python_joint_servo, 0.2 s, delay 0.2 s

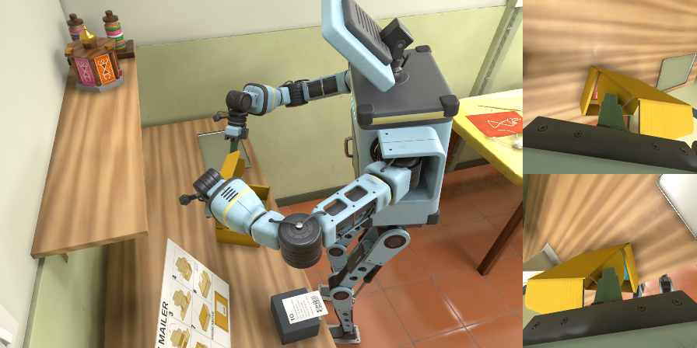R joints 68 23 -53 92 69 -88 64, 506 -55 195, 9 41 -91, -14 -90 -42, 0. L joints 91 47 -87 90 102 -68 42, 514 201 195, 4 -42 -90, 6 -90 43, 0. Torso joints 505. Base. Camera 297 1010 1095, 7 -74 -67, -100 -9 0
right.servo_j([1.180, 0.398, -0.923, 1.600, 1.198, -1.531, 1.110])
right.gripper.move(0.000)
left.servo_j([1.597, 0.823, -1.527, 1.565, 1.778, -1.180, 0.736])
left.gripper.move(0.000)
torso.move(0.505)
base.move(0.000, 0.000, 0.000)

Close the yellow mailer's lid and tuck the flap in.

right.servo_j([1.106, 0.447, -0.952, 1.818, 1.061, -1.474, 1.223])
left.servo_j([1.568, 0.933, -1.542, 1.811, 1.614, -1.034, 0.874])
